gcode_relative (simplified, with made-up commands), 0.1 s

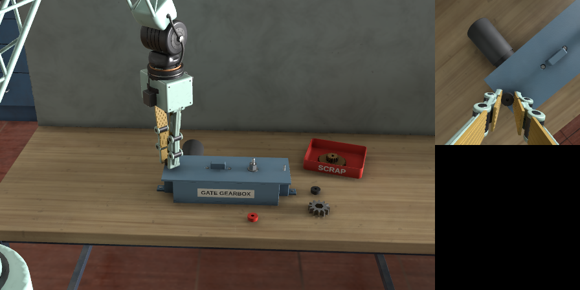R 551 -342 107, -1 0 -100, -75 -66 0, 25. Base. Camera -731 -521 884, 87 3 -50, 4 -100 1

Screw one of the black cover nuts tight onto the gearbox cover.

G91 G1 X0.0 Y0.0 Z0.0 A0.0 B0.0 C0.0 S21.5
